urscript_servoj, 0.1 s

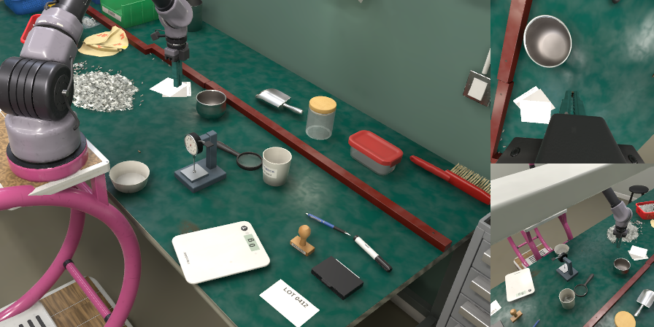R joints -39 59 -16 83 9 48 73, 803 230 121, 0 0 -100, -95 -32 0, 4. Camera -137 -1191 1071, 53 59 -60, 77 -64 5
servoj([-0.6870, 1.0304, -0.2856, 1.4441, 0.1584, 0.8352, 1.2720])
rq_move(242)

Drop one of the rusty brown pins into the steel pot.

servoj([-0.6136, 1.0743, -0.2934, 1.3476, 0.1366, 0.8999, 1.2289])
rq_move(255)
